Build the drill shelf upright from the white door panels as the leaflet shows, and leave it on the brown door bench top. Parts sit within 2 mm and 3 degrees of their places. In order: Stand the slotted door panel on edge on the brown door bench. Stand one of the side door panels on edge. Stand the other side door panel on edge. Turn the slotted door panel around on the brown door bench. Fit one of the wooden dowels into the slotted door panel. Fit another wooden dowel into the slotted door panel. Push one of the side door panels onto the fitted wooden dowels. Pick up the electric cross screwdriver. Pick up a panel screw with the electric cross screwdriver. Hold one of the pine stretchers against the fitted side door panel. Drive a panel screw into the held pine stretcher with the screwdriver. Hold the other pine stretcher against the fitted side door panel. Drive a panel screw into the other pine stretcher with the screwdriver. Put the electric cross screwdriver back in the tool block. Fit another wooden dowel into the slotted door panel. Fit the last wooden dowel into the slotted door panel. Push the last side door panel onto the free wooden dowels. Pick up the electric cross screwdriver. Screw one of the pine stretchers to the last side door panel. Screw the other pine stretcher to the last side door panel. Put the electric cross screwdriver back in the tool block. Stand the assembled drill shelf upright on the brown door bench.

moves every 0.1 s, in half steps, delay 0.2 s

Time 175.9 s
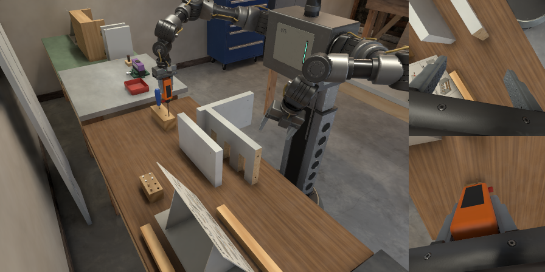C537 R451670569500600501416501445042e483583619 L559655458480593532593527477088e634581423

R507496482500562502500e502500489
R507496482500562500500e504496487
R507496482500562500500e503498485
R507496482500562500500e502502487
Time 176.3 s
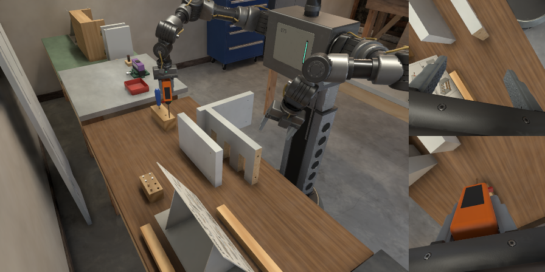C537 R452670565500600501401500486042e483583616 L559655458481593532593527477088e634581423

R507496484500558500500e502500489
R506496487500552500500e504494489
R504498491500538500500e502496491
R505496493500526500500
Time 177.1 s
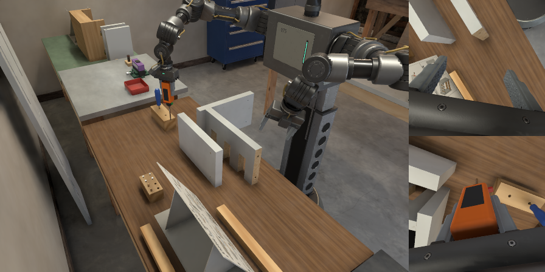C537 R454669561500600501410500543042e484583611 L559655458480593532593527477088e634581423

B504500502
B514500508
B527500517
B540501526
L494506491 B550502533
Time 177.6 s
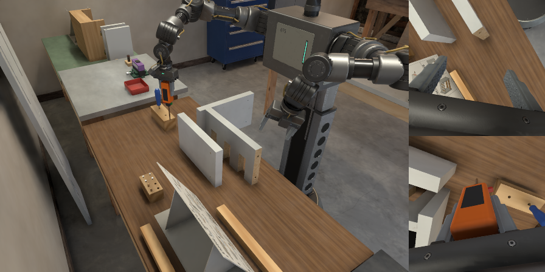C537 R454669560500600500409500542042e481583609 L559654457480593531593528477088e633581422

R496502491 B556502535
B556502533
B554502532
R503496504 B547501528
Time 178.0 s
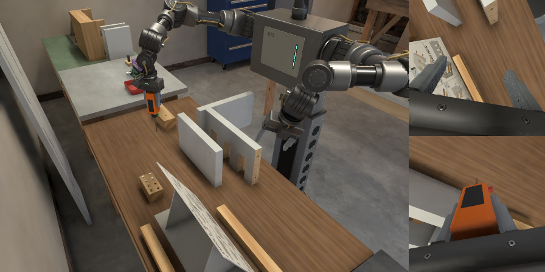C537 R437670531501600501406500534042e462583584 L552655439478593530595527486088e630581412

B538501522
B524501515
R505494507 L503498506 B510500506
hold
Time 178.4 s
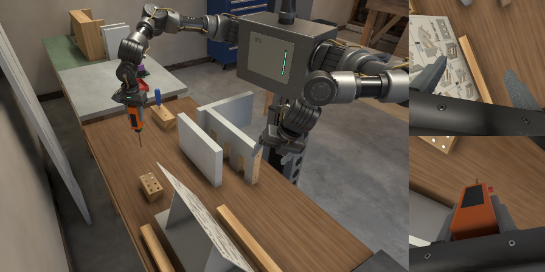C537 R425670503501600501403500525042e445583558 L547655421475593528596527495088e627581402

R506490511
hold
hold
hold
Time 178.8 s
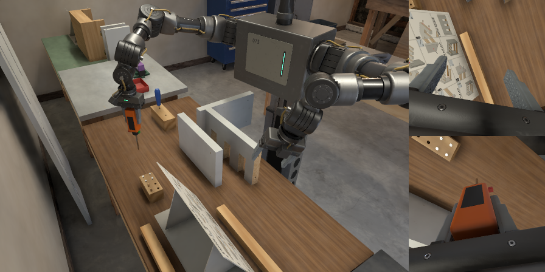C537 R424669501500600501403500524042e443583556 L547654420475593527596528496088e627581401

hold
hold
hold
hold
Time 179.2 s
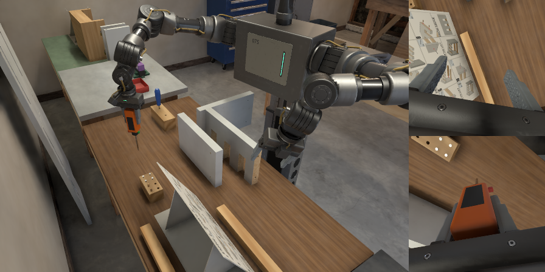C537 R424670500501600501403500524042e443583556 L547655420475593527596527496088e627581401

hold
R490500502
R485498507
R489498508
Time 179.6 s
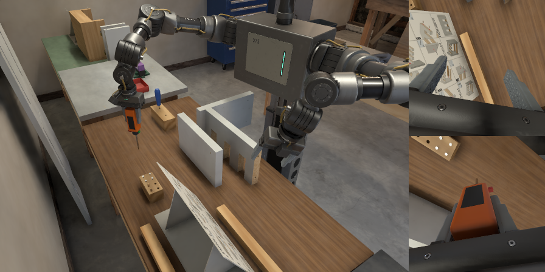C537 R424669501500600501403500524042e443583556 L547655420475593527596527496088e627581401

hold
R500498502
hold
hold
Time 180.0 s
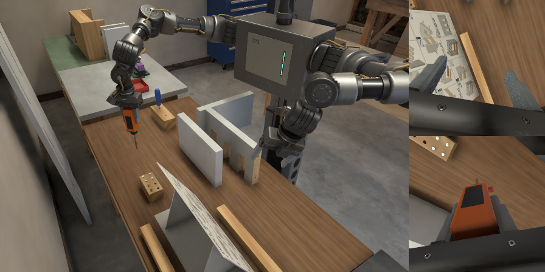C537 R422670502500600501403500524042e443583556 L547655420475593527596527496088e627581401

R507500493
R513502483
R523506469
R530510456
